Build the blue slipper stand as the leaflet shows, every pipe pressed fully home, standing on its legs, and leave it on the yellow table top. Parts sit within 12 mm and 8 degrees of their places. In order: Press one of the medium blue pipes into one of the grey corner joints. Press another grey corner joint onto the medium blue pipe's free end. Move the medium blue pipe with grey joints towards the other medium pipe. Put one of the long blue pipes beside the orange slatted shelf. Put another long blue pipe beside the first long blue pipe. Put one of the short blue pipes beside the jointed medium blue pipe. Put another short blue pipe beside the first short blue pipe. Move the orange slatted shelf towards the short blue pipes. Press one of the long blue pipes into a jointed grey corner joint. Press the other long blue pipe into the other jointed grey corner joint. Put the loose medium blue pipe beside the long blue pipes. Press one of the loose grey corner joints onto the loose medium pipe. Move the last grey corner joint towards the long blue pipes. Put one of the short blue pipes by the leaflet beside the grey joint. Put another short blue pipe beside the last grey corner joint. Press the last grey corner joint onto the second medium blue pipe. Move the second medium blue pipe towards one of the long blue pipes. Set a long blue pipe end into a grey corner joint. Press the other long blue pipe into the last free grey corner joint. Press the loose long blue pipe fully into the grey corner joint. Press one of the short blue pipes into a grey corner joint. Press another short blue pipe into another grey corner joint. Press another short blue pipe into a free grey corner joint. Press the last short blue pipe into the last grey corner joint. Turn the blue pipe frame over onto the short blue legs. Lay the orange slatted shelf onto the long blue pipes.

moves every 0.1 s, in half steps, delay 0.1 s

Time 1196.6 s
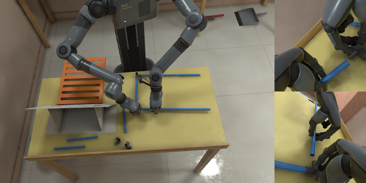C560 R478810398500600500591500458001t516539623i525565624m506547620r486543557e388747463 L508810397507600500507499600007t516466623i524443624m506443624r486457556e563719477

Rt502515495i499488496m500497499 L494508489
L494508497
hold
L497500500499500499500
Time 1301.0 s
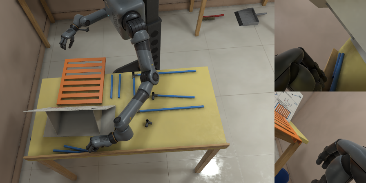C560 R355817533466582454451443434035t516521623i526572624m506572624r487540567e454798624 L418807340443574464578562505000t524456581i524453624m506456575r487460567e502782436

L496518499
L499516499
L500512500
L500506500
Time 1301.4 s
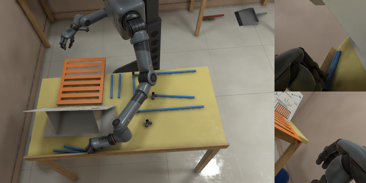C560 R355817533466582454451443434035t516521623i526572624m506572624r487540567e454798624 L417811340443574464578563505000t524456581i524452624m506456575r487460567e500783436

L500506500
hold
hold
hold
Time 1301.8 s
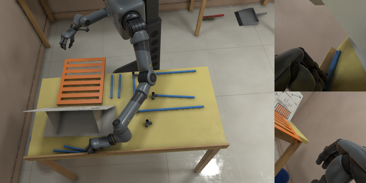C560 R355817533466582454451443434035t516521623i526572624m506572624r487540567e454798624 L417811340443574463578563505000t524456581i524452624m506456575r487460567e500783436

L503506500
L506506500
L511504499i500502499
L520504499
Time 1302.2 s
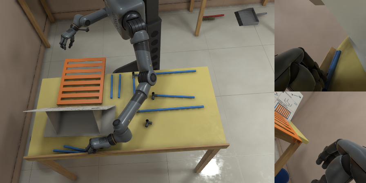C560 R355817533466582454451443434035t516521623i526572624m506572624r487540567e454798624 L417811340443574464578563505000t524456581i524451624m506456575r487460567e500783436

L528502498500498500500i500504499
L533502500500496500500
L538502499501496499500i500503499
L540500501503496500500
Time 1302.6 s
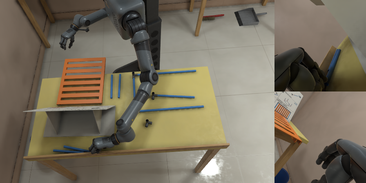C560 R355817533466582454451443434035t516521623i526572624m506572624r487540567e454798624 L423812340444574463578562507000t524457581i523453624m506456575r487460567e505784438

L541498502501494501500i500499500e532498512
L541500502501494501500i500499500
L543498500500494500500
L543500500501496501500i500499500
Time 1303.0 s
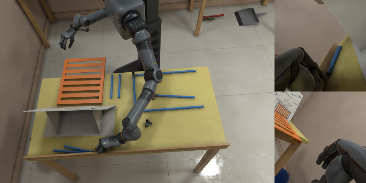C560 R355817533466582454451443434035t516521623i526572624m506572624r487540567e454798624 L432811340445574461577563510000t524457581i523453624m506456575r487460567e511784441

L543500500501496501500
L541500499503494500500
L540500501503494500500
L537500501500496500500
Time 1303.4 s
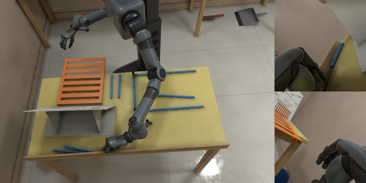C560 R355817533466582454451443434035t516521623i526572624m506572624r487540567e454798624 L442811340447575460577563515000t524457581i523453624m506456575r487460567e516784443

L527502503500498500500
L517500499500498500500
L508500500
hold
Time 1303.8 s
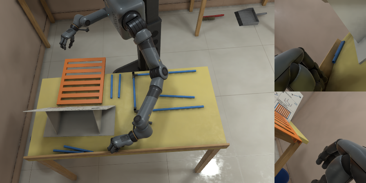C560 R355817533466582454451443434035t516521623i526572624m506572624r487540567e454798624 L447811340447574459576563516000t524457581i523453624m506456575r487460567e517784445

hold
hold
L489494501500504500500
L476486503499508499500
L463478505496514499500
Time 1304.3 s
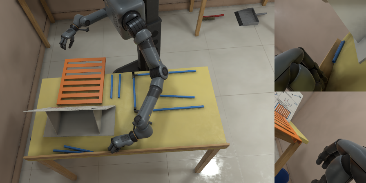C560 R355817533466582454451443434035t516521623i526572624m506572624r487540567e454798624 L445811340446574460577563514000t524457581i523453624m506456575r487460567e517783444

L452474506496516499500
L442480502496512499500
L436490499499506499500e473492479
L432498498500502500500e472494480
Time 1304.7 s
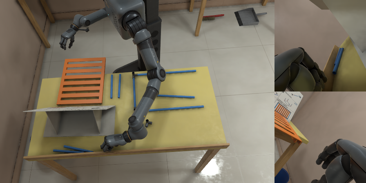C560 R355817533466582454451443434035t516521623i526572624m506572624r487540567e454798624 L434806341444574463578562505000t524457581i523453624m506456575r487460567e511782439

L432498498
L433498497
L433500497
L440502495
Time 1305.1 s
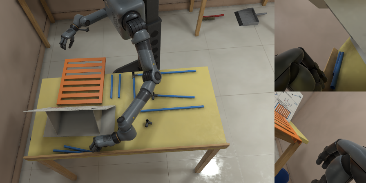C560 R355817533466582454451443434035t516521623i526572624m506572624r487540567e454798624 L420806340443574463578562505000t524457581i523453624m506456575r487460567e503781435

L453506496
L470512495
L486518495
L494518497
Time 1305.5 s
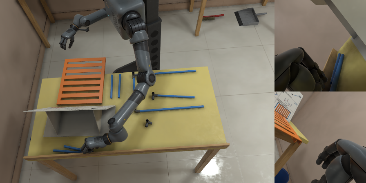C560 R355817533466582454451443434035t516521623i526572624m506572624r487540567e454798624 L411808339443574463578562505000t524457581i523453624m506456575r487460567e497781434

L497516500
L500512500
L501508501
L502504504i500498501
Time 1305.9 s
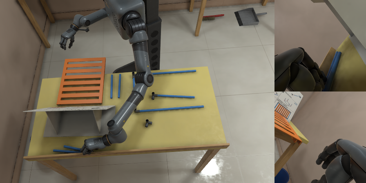C560 R355817533466582454451443434035t516521623i526572624m506572624r487540567e454798624 L410811339443574463578562505000t524457581i523453624m506456575r487460567e495782434

L502502510
L504500517i500499500
L505498521i500501500
L505494521
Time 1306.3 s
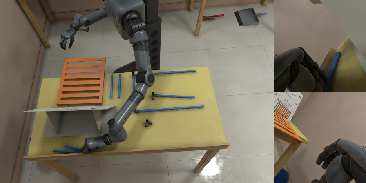C560 R355817533466582454451443434035t516521623i526572624m506572624r487540567e454798624 L411811341443574463578562505000t524457581i524452624m506456575r487460567e499783436

L505488518
L504484514t500499500
L503484508
L500488503
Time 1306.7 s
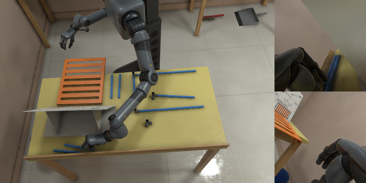C560 R355817533466582454451443434035t516521623i526572624m506572624r487540567e454798624 L412808345444574463578562505000t524456581i524453624m506456575r487460567e503784438

Li500501500
hold
Li500501500
L501500499
L501502493
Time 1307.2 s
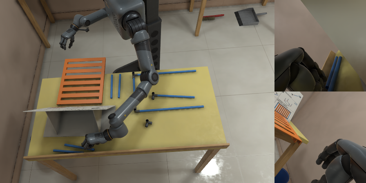C560 R355817533466582454451443434035t516521623i526572624m506572624r487540567e454798624 L412807345443574463578562505000t524456581i524452624m506456575r487460567e503784437

L501504484
L502508480
L500512482
L499516489
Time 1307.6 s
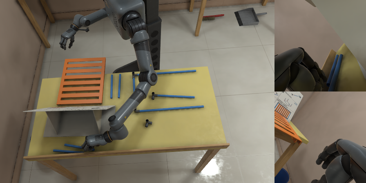C560 R355817533466582454451443434035t516521623i526572624m506572624r487540567e454798624 L412809341443574463578562505000t524456581i523453624m506456575r487460567e499783436

L500518497
L501514501
L500508503
L500504506
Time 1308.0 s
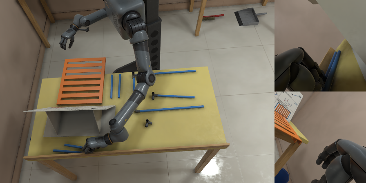C560 R355817533466582454451443434035t516521623i526572624m506572624r487540567e454798624 L412812341443574463578562505000t524456581i523453624m506456575r487460567e498783436

L500500508
L504494514
L505494518e526500507
L505494521
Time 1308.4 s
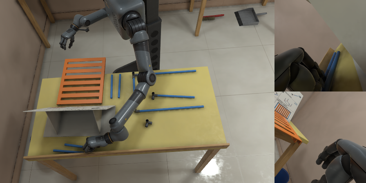C560 R355817533466582454451443434035t516521623i526572624m506572624r487540567e454798624 L413812343444574463578562505000t524456581i523453624m506456575r487460567e501784437

L506494524
L505490521
L508484515
L522478506
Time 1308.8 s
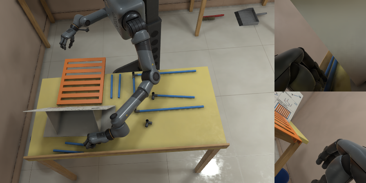C560 R355817533466582454451443434035t516521623i526572624m506572624r487540567e454798624 L414810347444574463578562505000t524456581i523453624m506456575r487460567e507784440

L540476498
L555474493
L562476491
L562476491
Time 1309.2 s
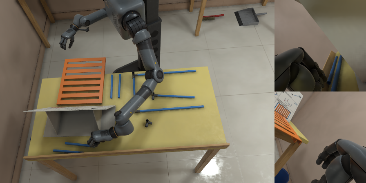C560 R355817533466582454451443434035t516521623i526572624m506572624r487540567e454798624 L423805347444574463578562505000t524456581i523453624m506456575r487460567e513783441

L563476489
L563476489
L562478491
L549482493
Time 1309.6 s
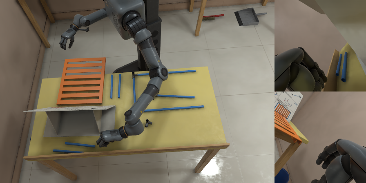C560 R355817533466582454451443434035t516521623i526572624m506572624r487540567e454798624 L437800345443574463578562505000t524456581i523453624m506456575r487460567e519781442

L535488494
L517494496
L507498498
hold
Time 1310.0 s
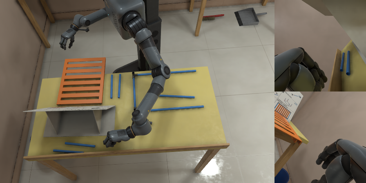C560 R355817533466582454451443434035t516521623i526572624m506572624r487540567e454798624 L443797344443574463578562505000t524456581i523453624m506456575r487460567e520780443

L500500500
hold
Lt499500507i501492503m500500504
Lt498508528i502475505m500495522
Lt495532541i504455503m500473542
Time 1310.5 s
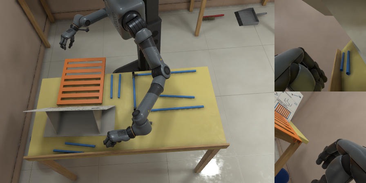C560 R355817533466582454451443434035t516521623i526572624m506572624r487540567e454798624 L443797344444574463578562505000t523456585i524448625m506456578r487460567e520780443

Lt495550533i504456499m500448543
Lt496548515i503466495m500448526
Lt498528501m500463507
Lt499512498i501491497m500482499
